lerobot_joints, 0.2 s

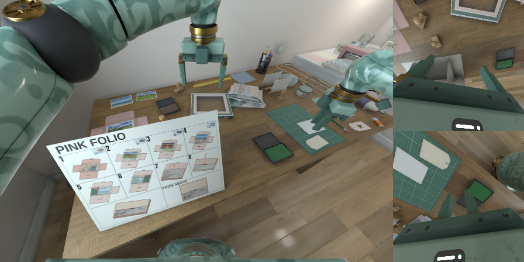R joints 88 66 -71 85 123 -118 -9, 528 -457 150, -1 -1 -100, -92 39 1, 28. L joints 119 -4 -94 48 147 -120 -92, 591 -19 286, 0 -1 -100, -9 -100 1, 108. Torso joints 236. Base. Head 0 50. Camera 188 0 515, 64 0 -77, 0 -100 0
{"right_j1.pos": 87.7, "right_j2.pos": 65.8, "right_j3.pos": -70.5, "right_j4.pos": 84.8, "right_j5.pos": 123.1, "right_j6.pos": -118.4, "right_j7.pos": -9.2, "right_grip.pos": 25, "left_j1.pos": 118.9, "left_j2.pos": -4.0, "left_j3.pos": -93.8, "left_j4.pos": 47.9, "left_j5.pos": 146.7, "left_j6.pos": -119.7, "left_j7.pos": -92.1, "left_grip.pos": 98, "t1.pos": 236.2, "forward.pos": 0.0, "left.pos": 0.0, "turn_left.pos": 0.0, "pan.pos": 0.0, "tilt.pos": 50.0}

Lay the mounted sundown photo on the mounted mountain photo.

{"right_j1.pos": 87.7, "right_j2.pos": 65.9, "right_j3.pos": -70.5, "right_j4.pos": 84.9, "right_j5.pos": 123.1, "right_j6.pos": -118.3, "right_j7.pos": -9.3, "right_grip.pos": 25, "left_j1.pos": 118.9, "left_j2.pos": -4.1, "left_j3.pos": -93.8, "left_j4.pos": 47.7, "left_j5.pos": 146.6, "left_j6.pos": -119.7, "left_j7.pos": -92.2, "left_grip.pos": 98, "t1.pos": 236.2, "forward.pos": 1.7, "left.pos": -32.8, "turn_left.pos": 2.3, "pan.pos": -0.1, "tilt.pos": 50.0}
